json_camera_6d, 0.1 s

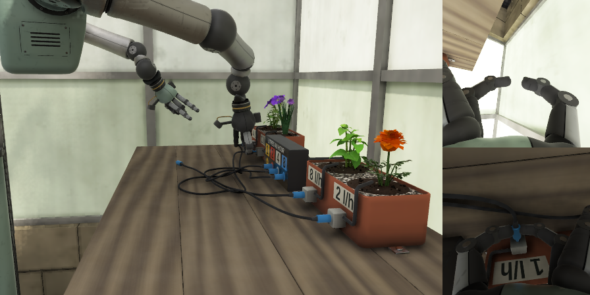R 89 21 1251, 15 95 28, -12 -27 96, 6, tips 0 -12 127, 23 100 131, 0 11 130, -23 103 129. L -166 -137 1548, 51 68 53, -61 -14 78, 15, tips 0 17 129, 23 -103 129, 0 -15 131, -23 -103 129. Base. Camera 1099, 0 -98 -19
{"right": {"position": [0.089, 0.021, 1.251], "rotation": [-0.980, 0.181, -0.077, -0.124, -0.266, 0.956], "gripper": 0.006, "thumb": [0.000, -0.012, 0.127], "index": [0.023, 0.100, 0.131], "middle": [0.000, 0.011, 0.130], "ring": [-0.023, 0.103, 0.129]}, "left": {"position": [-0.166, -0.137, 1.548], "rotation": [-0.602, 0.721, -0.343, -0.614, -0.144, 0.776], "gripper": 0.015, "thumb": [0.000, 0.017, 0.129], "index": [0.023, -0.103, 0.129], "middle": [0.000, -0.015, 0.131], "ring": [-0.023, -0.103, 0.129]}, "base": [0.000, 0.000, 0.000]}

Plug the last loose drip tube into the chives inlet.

{"right": {"position": [0.095, 0.020, 1.251], "rotation": [-0.981, 0.181, -0.070, -0.118, -0.266, 0.957], "gripper": 0.000, "thumb": [0.000, 0.010, 0.110], "index": [0.023, 0.101, 0.131], "middle": [0.000, -0.023, 0.099], "ring": [-0.023, 0.104, 0.128]}, "left": {"position": [-0.166, -0.137, 1.548], "rotation": [-0.602, 0.721, -0.343, -0.614, -0.144, 0.776], "gripper": 0.015, "thumb": [0.000, 0.017, 0.129], "index": [0.023, -0.103, 0.129], "middle": [0.000, -0.015, 0.130], "ring": [-0.023, -0.103, 0.129]}, "base": [0.000, 0.000, 0.000]}
